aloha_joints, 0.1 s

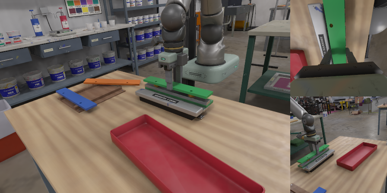R joints 75 23 -3 111 2 46 -80, 135 -459 75, 0 0 -100, 0 100 0, 45. Torso joints 335. Base. Camera 512 -961 341, -66 61 -44, 71 70 -9
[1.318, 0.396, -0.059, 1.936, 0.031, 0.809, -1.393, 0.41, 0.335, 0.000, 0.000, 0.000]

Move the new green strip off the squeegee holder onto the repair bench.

[1.325, 0.397, -0.060, 1.907, 0.031, 0.837, -1.401, 0.32, 0.335, 0.000, 0.000, 0.000]
